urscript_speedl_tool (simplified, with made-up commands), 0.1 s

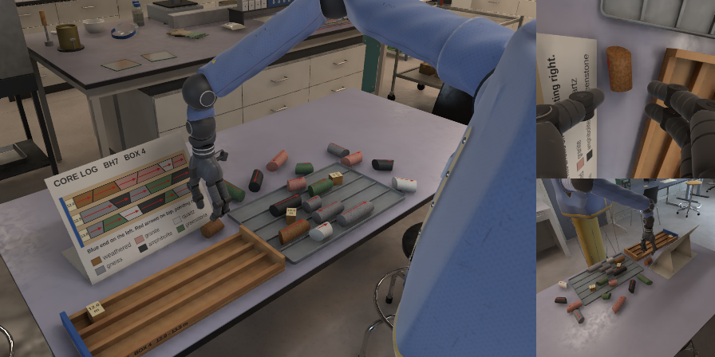R -174 751 1102, 1 100 0, 73 0 -69, 52, tips 0 -38 177, 15 36 178, -15 37 178. Base. Camera 857, 0 51 86, 100 0 0

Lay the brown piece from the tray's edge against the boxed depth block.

speedl(in_tool([0.029, -0.028, 0.022, 0.09, 0.00, -0.30]), a=5)
rq_move(168)
set_thumb([0.000, 0.000, 0.000])
set_index([0.000, 0.000, 0.000])
set_middle([0.000, 0.000, 0.000])
set_base([0.000, 0.000, 0.00])
